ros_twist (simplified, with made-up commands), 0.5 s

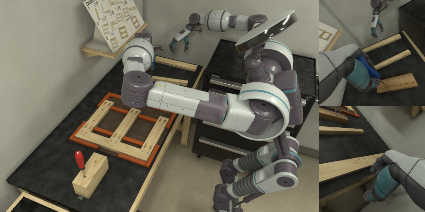R 668 -698 68, 0 1 -100, 79 61 0, 69, tips 21 13 153, 30 103 155, 5 103 155. L 692 -205 228, -2 -1 -100, -26 97 -1, 34, tips 28 -31 153, 29 -88 155, 6 -84 154. Base. Camera 151 1097 1154, 26 -70 -66, -93 -37 3

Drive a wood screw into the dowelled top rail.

right_twist: {linear: {x: 0.000, y: 0.000, z: 0.000}, angular: {x: 0.00, y: 0.00, z: 0.00}}
right_gripper: {position: 0.069}
right_thumb: {thumb_x: 0.000, thumb_y: 0.000, thumb_z: 0.000}
right_index: {index_x: 0.000, index_y: 0.000, index_z: 0.000}
right_middle: {middle_x: 0.000, middle_y: 0.000, middle_z: 0.000}
left_twist: {linear: {x: -0.005, y: 0.002, z: -0.001}, angular: {x: 0.00, y: 0.00, z: 0.00}}
left_gripper: {position: 0.019}
left_thumb: {thumb_x: 0.000, thumb_y: 0.000, thumb_z: 0.000}
left_index: {index_x: 0.000, index_y: 0.000, index_z: 0.000}
left_middle: {middle_x: 0.000, middle_y: 0.000, middle_z: 0.000}
cmd_vel: {linear: {x: 0.000, y: 0.000}, angular: {z: 0.000}}
